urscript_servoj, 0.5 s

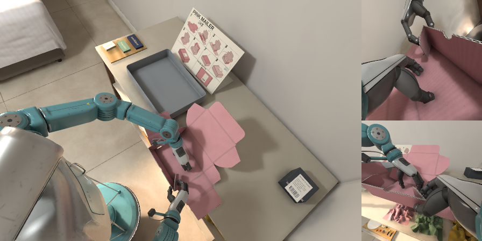R joints -8 26 0 130 45 -48 27, 427 -172 848, 21 66 -72, 97 -7 22, 24, tips 16 30 123, 21 71 124, 4 67 125. L joints 77 4 -83 63 87 -51 -46, 531 -94 817, 15 -2 -99, 7 100 -1, 66, tips 15 -6 124, 21 -88 125, 4 -85 125. Torso joints 263. Base. Camera 304 -245 1767, 34 31 -89, 79 -60 9
servoj([-0.1460, 0.4490, 0.0010, 2.2667, 0.7830, -0.8316, 0.4707]) # right
rq_move(192) # right
set_thumb([0.016, 0.030, 0.123]) # right
set_index([0.021, 0.071, 0.124]) # right
set_middle([0.004, 0.067, 0.125]) # right
servoj([1.3396, 0.0722, -1.4427, 1.0988, 1.5212, -0.8830, -0.8091]) # left
rq_move(81) # left
set_thumb([0.015, -0.006, 0.124]) # left
set_index([0.021, -0.088, 0.125]) # left
set_middle([0.004, -0.085, 0.125]) # left
set_torso([0.263])
set_base([0.000, 0.000, 0.0000])

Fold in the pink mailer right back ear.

servoj([-0.1260, 0.6089, 0.1213, 2.2125, 1.0274, -0.8896, 0.5029]) # right
rq_move(111) # right
set_thumb([0.016, 0.014, 0.125]) # right
set_index([0.021, 0.086, 0.125]) # right
set_middle([0.004, 0.080, 0.125]) # right
servoj([1.3237, 0.0635, -1.4494, 1.0684, 1.5204, -0.8784, -0.8332]) # left
rq_move(120) # left
set_thumb([0.015, -0.013, 0.124]) # left
set_index([0.021, -0.083, 0.125]) # left
set_base([0.000, 0.000, -0.0003])
